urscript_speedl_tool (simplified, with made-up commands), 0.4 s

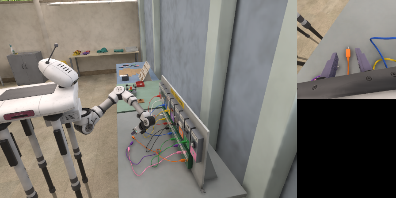R -141 809 1154, -53 70 47, 66 0 75, 43. Base. Camera 879, -2 42 91, 100 4 0

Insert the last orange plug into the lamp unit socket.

speedl(in_tool([-0.010, -0.002, 0.026, -0.01, -0.01, 0.01]), a=5)
rq_move(193)
set_base([0.000, 0.000, 0.000])
